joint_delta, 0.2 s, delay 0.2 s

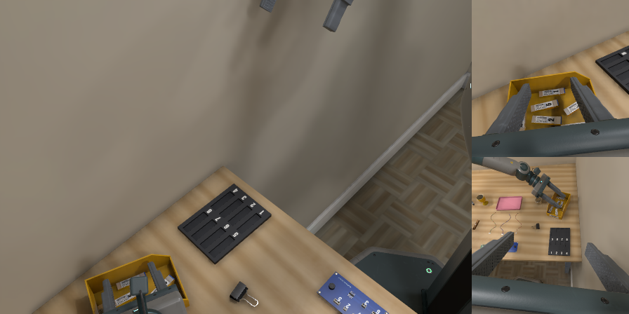R joints 162 30 -140 132 -29 17 3, 458 -20 423, 29 62 -73, 77 -60 -20, 128. L joints 90 61 -120 91 -19 22 -86, 692 315 66, 46 -68 -57, -82 -57 0, 71. Torso joints 789. Camera 438 650 835, 12 -64 -76, -98 -18 0

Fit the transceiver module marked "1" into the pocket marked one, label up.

R500500500501500500500500 L429473546464516491463500
